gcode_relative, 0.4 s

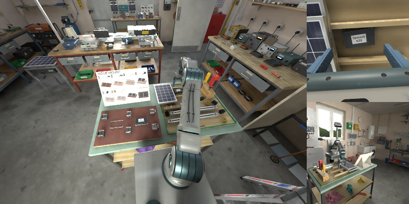R 710 -237 110, -1 0 -100, 3 -100 0, 107. Base. Camera 0 137 737, 64 -11 -76, -17 -99 0

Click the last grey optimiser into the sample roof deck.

G91 G1 X1.4 Y-1.2 Z-12.9 A0.0 B0.3 C2.3 S106.7
